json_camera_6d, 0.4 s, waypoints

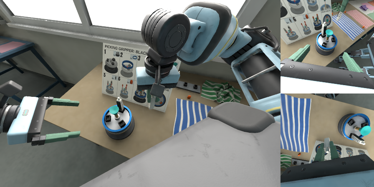R 46 18 340, 0 65 76, -100 6 -5, 17. L -218 80 312, 72 15 68, 40 70 -59, 108. Base. Head -25 50. Camera 1279, 0 -64 -77
{"right": {"position": [0.046, 0.018, 0.340], "rotation": [0.084, 0.756, -0.649, -0.996, 0.064, -0.054], "gripper": 0.017}, "left": {"position": [-0.218, 0.080, 0.312], "rotation": [0.568, -0.695, -0.441, 0.405, 0.702, -0.586], "gripper": 0.108}, "base": [0.000, 0.000, 0.000], "head": [-0.435, 0.874]}

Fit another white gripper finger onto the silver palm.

{"right": {"position": [-0.048, 0.054, 0.322], "rotation": [0.531, 0.629, -0.567, -0.847, 0.410, -0.338], "gripper": 0.011}, "left": {"position": [-0.218, 0.080, 0.312], "rotation": [0.567, -0.695, -0.441, 0.405, 0.702, -0.585], "gripper": 0.108}, "base": [0.000, 0.000, 0.000], "head": [-0.433, 0.875]}
